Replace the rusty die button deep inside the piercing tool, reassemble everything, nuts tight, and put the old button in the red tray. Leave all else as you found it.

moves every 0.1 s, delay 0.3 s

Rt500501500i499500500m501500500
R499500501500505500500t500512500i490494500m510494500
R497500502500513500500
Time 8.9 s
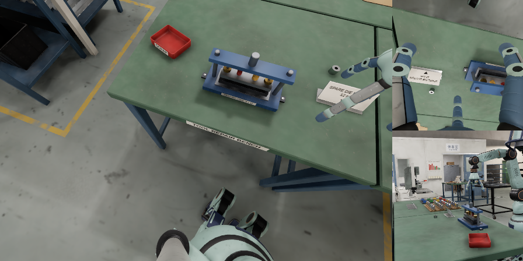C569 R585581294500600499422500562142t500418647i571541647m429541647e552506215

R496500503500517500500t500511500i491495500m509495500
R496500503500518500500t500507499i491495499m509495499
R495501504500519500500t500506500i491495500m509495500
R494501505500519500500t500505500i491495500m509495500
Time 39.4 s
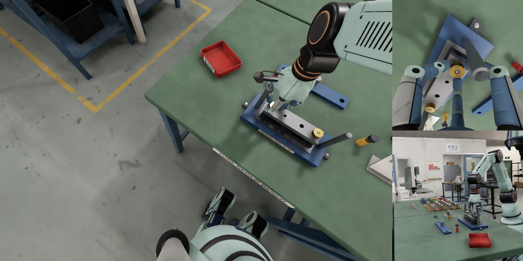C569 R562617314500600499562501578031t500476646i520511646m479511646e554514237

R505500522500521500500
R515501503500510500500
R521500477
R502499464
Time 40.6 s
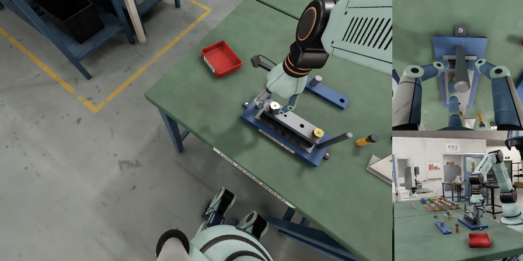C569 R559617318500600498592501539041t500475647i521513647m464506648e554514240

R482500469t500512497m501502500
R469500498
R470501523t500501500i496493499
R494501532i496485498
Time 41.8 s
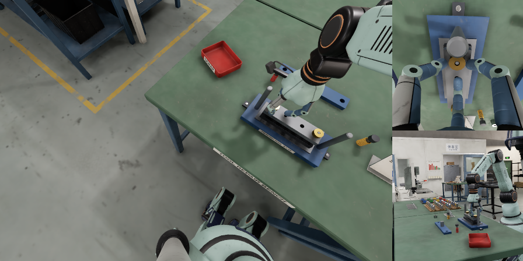C569 R564616310499600500592501539036t500473647i523515647m480513646e555513236

R523500528i498495499
R535500505t500500501i500498500m512504499
R529501480t500500501m515503498
R502500465m505500499
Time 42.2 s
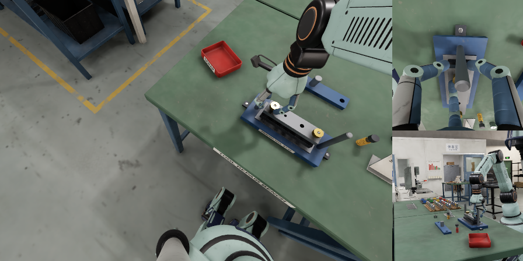C569 R559616317500600498592501539041t500475646i521513646m464507648e553514240

R484500469500498499500t500512497m501500500
R483500496500492500500m499500500
R492501517499486500500t500501499i495493498
R497501516499488500500i495489498
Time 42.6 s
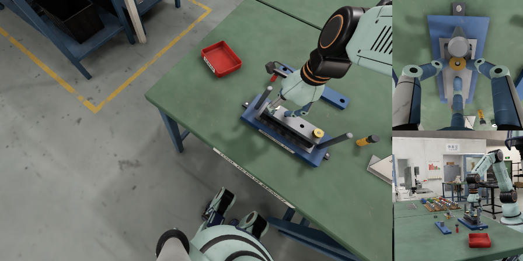C569 R564616310499600500592501539036t500473647i523515647m479512646e555513236

R500500506i498492498
Ri500497500
Ri501500500
R500500503500502500500
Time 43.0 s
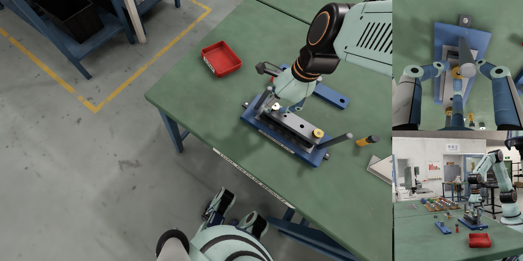C569 R561616313500600499585501552033t500476646i520514646m479512646e554513236

R503500515500508500500
R507500523500514500500
R516501504500510500500
R521500477
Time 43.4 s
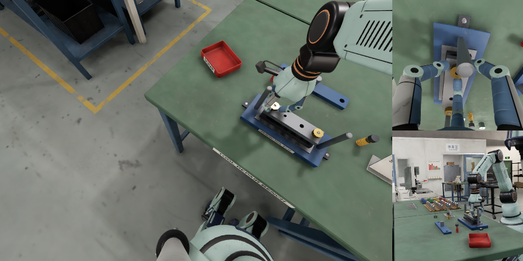C569 R561616315500600499587501550033t500475646i521512646m478512646e554514237

R502499463t500503500
R481500469t500512497
R468500499t500505499
R471501523499500500500t500501500i496493499
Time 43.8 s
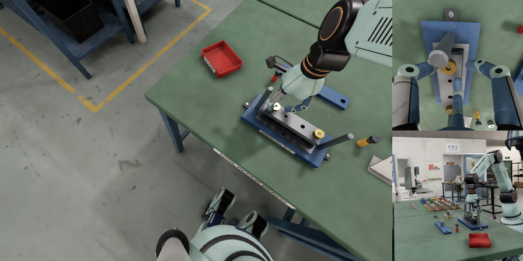C569 R567616313499600499592501539039t500467648i521513646m478512646e556514238

R494501532i496486499
R522500527i498493499
R534500505i501497500m512505499
R528501480m514503498
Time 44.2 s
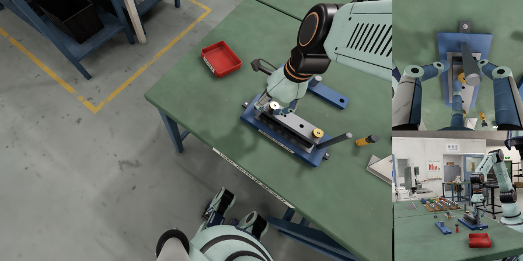C569 R558616316500600498592501539040t500475647i521515647m468508648e554514239

R503500465m504500499
R481501469t500512497
R469500498m499500500
R471501523t500501499i496493498
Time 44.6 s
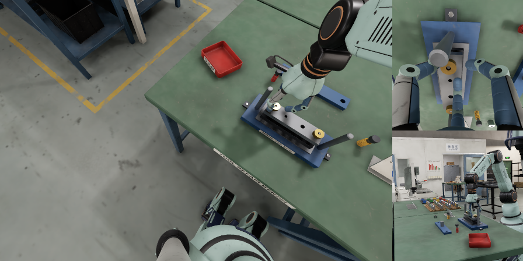C569 R567616313499600499592501539039t500467649i521512646m479513647e556514238

R494502532i496484498
R522500527i497494499
R534500505t500499501i500498500m512504499
R528501480m514502498
